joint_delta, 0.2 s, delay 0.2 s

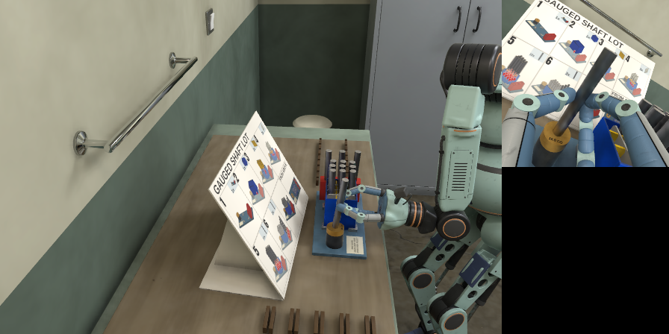R joints -42 59 111 61 -99 84, 506 211 139, 93 -33 12, -34 -94 -1, 7, tips 0 -21 146, 5 4 145, -5 4 145. Torso joints 280. Base. Camera 873 1106 750, -15 -87 -47, -98 18 -3

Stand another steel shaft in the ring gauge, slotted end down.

R498502500502503501509t500524487i475484478m525484478 B500500500
